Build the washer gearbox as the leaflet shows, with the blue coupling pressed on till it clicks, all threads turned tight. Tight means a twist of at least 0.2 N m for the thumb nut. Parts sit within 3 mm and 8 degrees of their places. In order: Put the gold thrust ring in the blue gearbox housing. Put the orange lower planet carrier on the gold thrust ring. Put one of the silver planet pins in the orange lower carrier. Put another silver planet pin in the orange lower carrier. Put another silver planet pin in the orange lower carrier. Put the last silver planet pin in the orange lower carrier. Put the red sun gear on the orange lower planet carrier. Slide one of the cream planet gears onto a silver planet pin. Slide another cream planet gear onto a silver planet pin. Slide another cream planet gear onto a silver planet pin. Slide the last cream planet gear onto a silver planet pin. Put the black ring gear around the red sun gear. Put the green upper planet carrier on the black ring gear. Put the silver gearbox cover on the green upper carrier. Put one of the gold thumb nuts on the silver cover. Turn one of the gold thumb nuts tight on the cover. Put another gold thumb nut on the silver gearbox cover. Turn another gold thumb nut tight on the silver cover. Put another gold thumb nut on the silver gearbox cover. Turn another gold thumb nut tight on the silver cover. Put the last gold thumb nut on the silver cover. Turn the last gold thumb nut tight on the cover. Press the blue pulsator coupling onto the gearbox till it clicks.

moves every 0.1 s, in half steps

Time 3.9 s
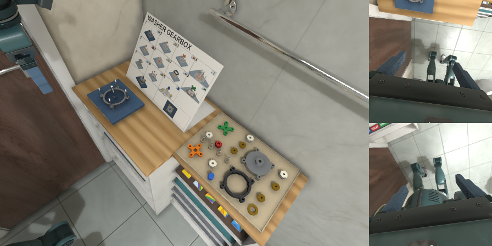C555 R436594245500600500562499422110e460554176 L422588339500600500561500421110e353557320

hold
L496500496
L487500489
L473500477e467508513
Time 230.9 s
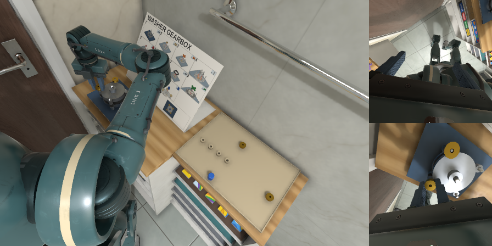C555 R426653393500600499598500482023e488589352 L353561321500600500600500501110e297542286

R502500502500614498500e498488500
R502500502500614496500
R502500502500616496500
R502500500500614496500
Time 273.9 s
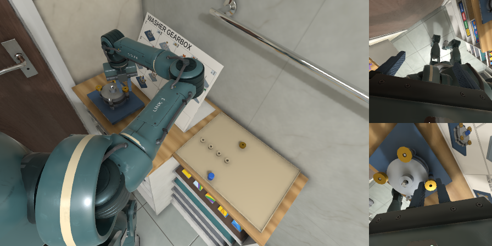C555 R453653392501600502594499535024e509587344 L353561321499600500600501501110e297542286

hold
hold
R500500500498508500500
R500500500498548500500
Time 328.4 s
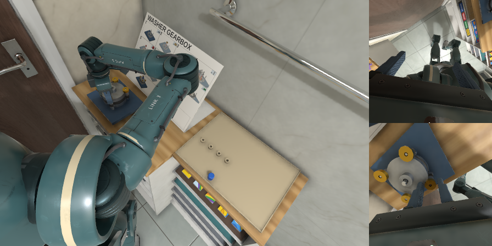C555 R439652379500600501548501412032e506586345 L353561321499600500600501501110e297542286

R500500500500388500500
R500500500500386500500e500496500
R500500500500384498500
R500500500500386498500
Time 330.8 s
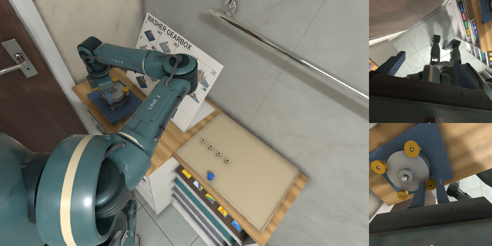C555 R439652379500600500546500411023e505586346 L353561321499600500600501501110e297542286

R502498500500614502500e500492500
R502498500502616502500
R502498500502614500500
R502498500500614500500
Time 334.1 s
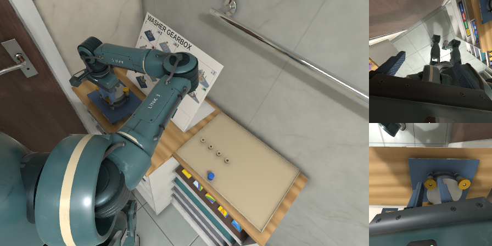C555 R439652379500600501410499543032e505585345 L353561321499600500600501501110e297541286

R500500500500384498500
R500500500500386500500
R500500500500384500500
R500500498500384500500e500500500
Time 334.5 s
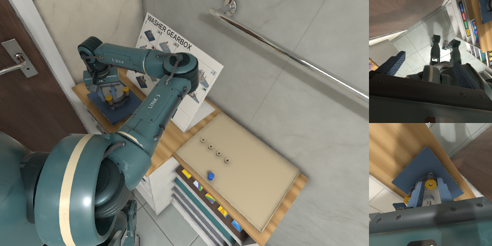C555 R439652379500600501408500462032e505585345 L353561321499600500600501501110e297541286

R500500498500386498500
R500500500500388500500
R500500500500386500500
R500500500500386500500
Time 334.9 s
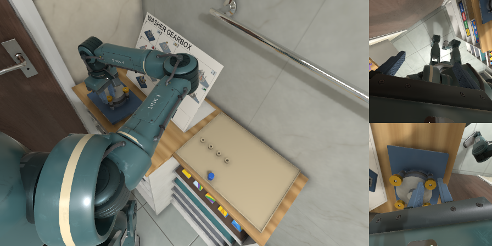C555 R439652379500600501467501406032e506586345 L353561321499600500600501501110e297541286

R500500500502386500500e500498500
R500500500502388500500
R500500500500386498500
R500500500500386498500
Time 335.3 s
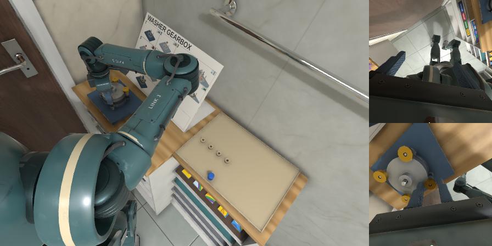C555 R439652379499600501538501407032e506586345 L353561321500600500600500501110e297541286

R500500500500384500500
R500500500500386500500e498494500
R500500500500386498500
R500498500500386498500
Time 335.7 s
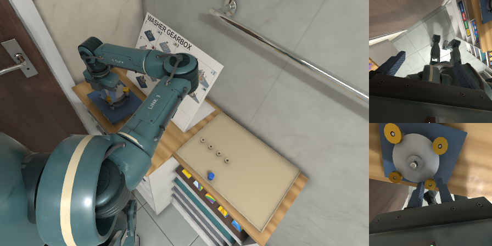C555 R439652379500600501597500476032e505585345 L353561321499600500600501501110e297542286

R500498500500384500500
R500500500500386500500
R500502500500410500500
R500502500500456500500
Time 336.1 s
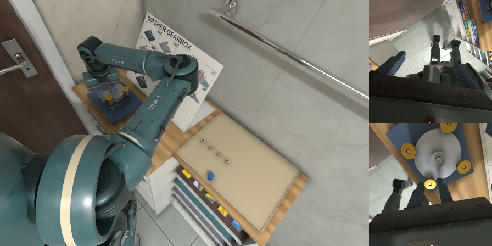C555 R439652379500600500586500551032e505587345 L353561321499600500600501501110e297542286

R500500500500488500500
hold
R500500500500500500481
hold
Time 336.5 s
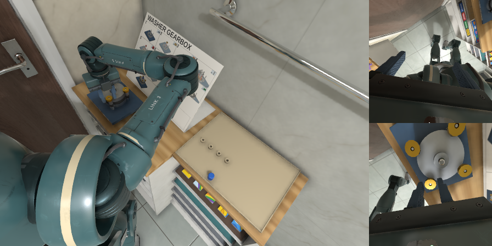C555 R439652379500600500583500556032e506587345 L353561321499600500600501501110e297542286

hold
hold
hold
hold
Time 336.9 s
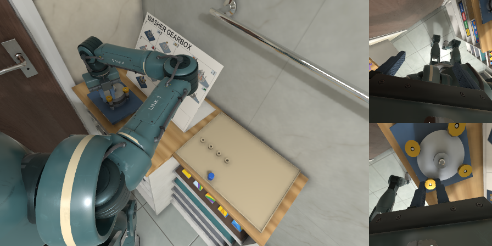C555 R439652379500600500583500556023e506587345 L353561321500600500600500501110e297542286

R500500500500524500500
R500500500500568500500
R500500500500600500500e500494500
R500500500500608500500
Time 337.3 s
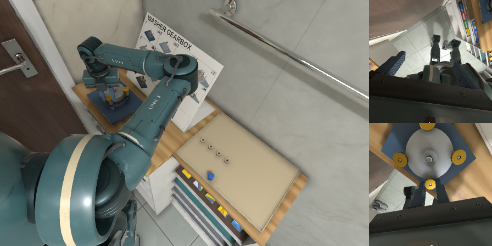C555 R439652379500600501600500508023e505586345 L353561321500600500600500501110e297542286

R500500500500610500500
R500500500500612502500
R502500500500610502500
R502500500500610502500e504494498
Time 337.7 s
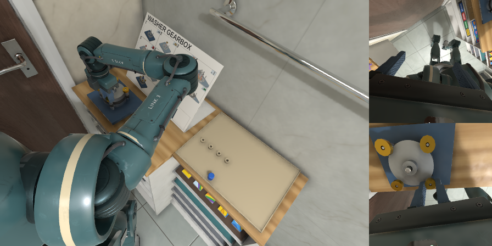C555 R439652379500600501574500433023e505586346 L353561321500600500600500501110e297541286

R502500500500612502500
R502500500500610502500
R502500500500610502500
R502500500500610502500
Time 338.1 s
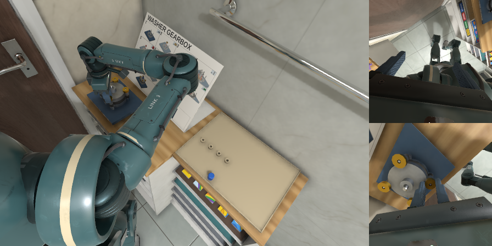C555 R439652379500600501503501400023e505586346 L353561321500600500600500501110e297542286

R502500500500612500500
R502498500500610500500e500494500
R502498500500610500500
R502498500500610502500
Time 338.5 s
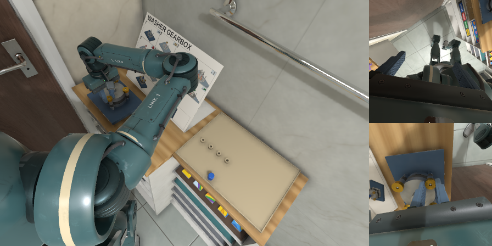C555 R439652379500600501430501429023e505585346 L353561321500600500600500501110e297541286

R502498500500610502500
R502498500500610500500e498494500
R502498500500612500500
R502498500500612502500
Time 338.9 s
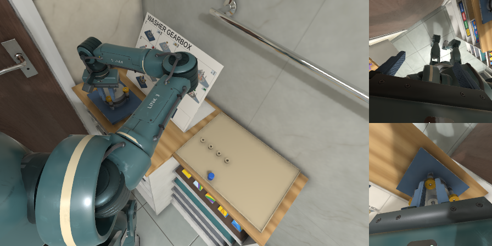C555 R439652379500600502400500502023e505585346 L353561321500600500600500501110e297542286

R502498498500610502500
R502498498500610502500
R500498498500588502500
R500498500498544502500
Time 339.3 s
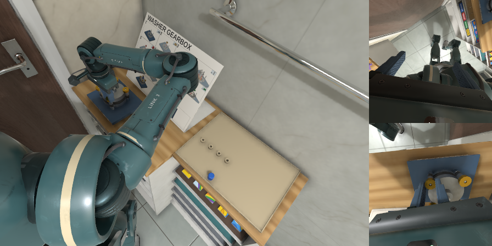C555 R439652379500600502421499561023e505585346 L353561321499600500600501501110e297542286

hold
R500498500500506500500
hold
hold
hold
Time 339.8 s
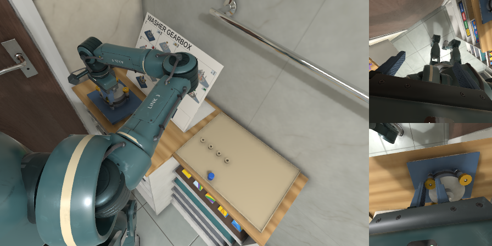C555 R439652379500600501424499565023e505585346 L353561321499600500600501501110e297542286

R500498500500502500510
R500498500500502500508
hold
hold
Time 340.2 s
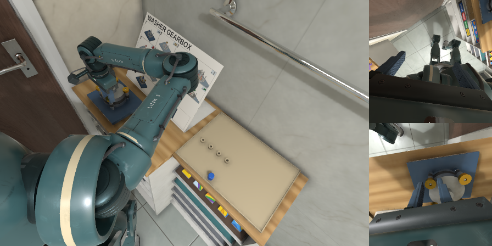C555 R439652379500600501424499566031e505585345 L353561321499600500600501501110e297542286

R502496500e498488500
R500486500e498488500
R500468498e502484498
R502448496
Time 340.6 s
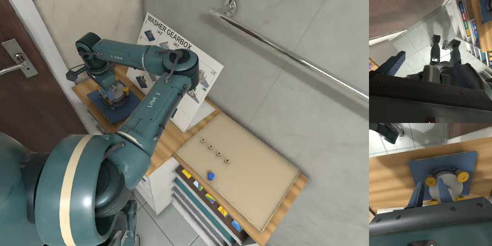C555 R439648379500600501425499566031e505582345 L353561321500600500600500501110e297542286

R519442486500494500503
R547454467500482500500
R571474450500472500500
R584494441500468500500
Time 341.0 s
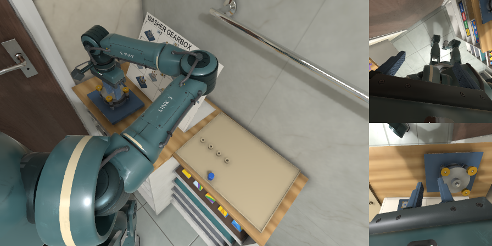C555 R450639371500600502416499554034e515578339 L353561321500600500600500501110e297542286

R588504437500466500500
R590508436498466498500
R590510436498466498500
R592512434500466498500
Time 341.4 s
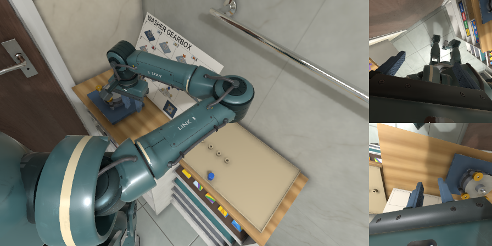C555 R469641358500600501405499532034e533581323 L353561321500600500600500501110e297542286

R590514434500466500500
R590516434498466500500
R588516439498466498500
R590516436500466498500
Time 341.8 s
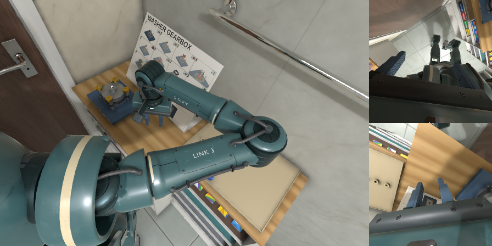C555 R488644344500600501400500507034e545586299 L353561321500600500600500501110e297542286

R590516434500466498500
R590516434498466500500
R590516436498464500500e498526367
R590516438500464498500e489528370
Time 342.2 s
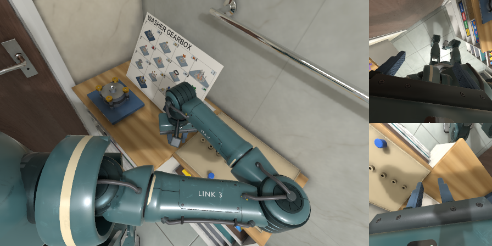C555 R507647330499600501402499481034e549591270 L353561321500600500600500501110e297542286

R588516437500466498500e477526378
R588516435498466498500e470520384
R588518437500466500500e461514397
R590518436500464500500e458508406
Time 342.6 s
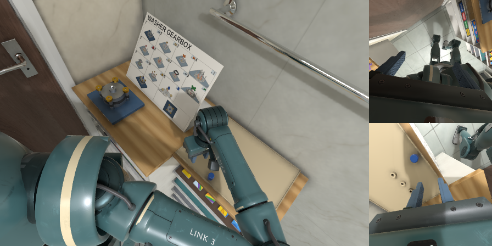C555 R526651317499600501409500458034e542596245 L353561321499600500600501501110e297542286

R575524446500466498500e465500431
R554532460500470498500e476498458
R534534476500478498500e486500477
R517528488500486500500e493504493
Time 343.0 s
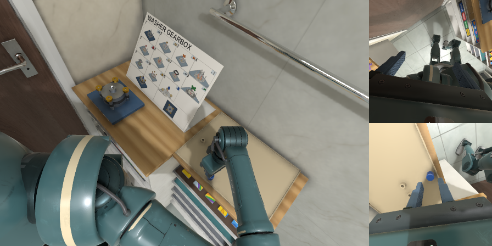C555 R537657309500600501419500441034e537596234 L353561321499600500600501501110e297542286

R506518497500492500500
hold
hold
R500500500
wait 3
R500502500
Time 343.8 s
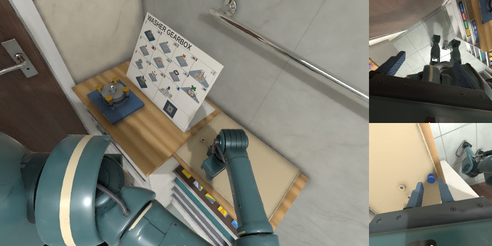C555 R537659309500600501421500439034e536597234 L353561321499600500600501501110e297542286

hold
hold
hold
R498504500
R498512502498498498500
